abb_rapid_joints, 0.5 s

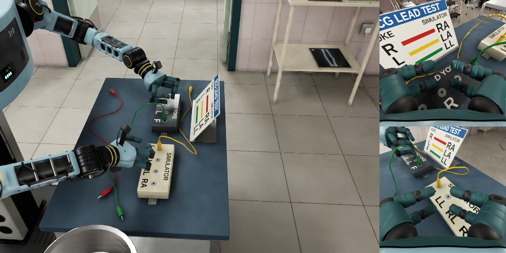R joints 72 67 -98 111 115 -9 47, 521 -130 99, 52 72 -46, 81 -59 -2, 22, tips 19 -19 109, 19 19 109, -19 19 109, -19 -19 109. L joints 23 52 -41 106 54 -26 87, 573 152 77, 70 -55 -45, -63 -78 -3, 22, tips 19 19 109, 19 -19 109, -19 -19 109, -19 19 109. Torso joints 633. Base. Camera 699 -860 806, -5 76 -64, 100 6 0
T_ROB_R: MoveAbsJ [71.6,67.2,-98.3,111.1,114.8,-9.1,47.0], vmax, fine, tool0;
T_ROB_R: g_MoveTo 22.1;
T_ROB_R: Set_thumb [18.6,-19.3,109.2];
T_ROB_R: Set_index [18.6,18.9,109.0];
T_ROB_R: Set_middle [-18.6,19.2,109.3];
T_ROB_R: Set_ring [-18.6,-18.9,109.1];
T_ROB_L: MoveAbsJ [22.9,51.8,-41.2,106.0,54.1,-25.5,86.9], vmax, fine, tool0;
T_ROB_L: g_MoveTo 22.0;
T_ROB_L: Set_thumb [18.6,19.3,109.5];
T_ROB_L: Set_index [18.6,-18.9,109.2];
T_ROB_L: Set_middle [-18.6,-18.8,109.4];
T_ROB_L: Set_ring [-18.6,18.9,109.2];
Set_torso [633.1];
Set_base [0.0,0.0,0.0];

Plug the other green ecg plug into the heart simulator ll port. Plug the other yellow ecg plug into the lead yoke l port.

T_ROB_R: MoveAbsJ [83.5,63.2,-98.8,98.8,115.4,-52.8,32.6], vmax, fine, tool0;
T_ROB_R: g_MoveTo 22.2;
T_ROB_R: Set_thumb [18.6,-19.0,108.9];
T_ROB_R: Set_index [18.6,19.1,108.9];
T_ROB_R: Set_middle [-18.6,19.7,109.4];
T_ROB_R: Set_ring [-18.6,-19.6,109.3];
T_ROB_L: MoveAbsJ [48.3,47.5,-49.4,82.7,81.3,-61.7,53.3], vmax, fine, tool0;
T_ROB_L: g_MoveTo 21.9;
T_ROB_L: Set_thumb [18.6,19.2,109.5];
T_ROB_L: Set_index [18.6,-18.8,109.2];
T_ROB_L: Set_middle [-18.6,-19.2,109.6];
T_ROB_L: Set_ring [-18.6,18.8,109.2];
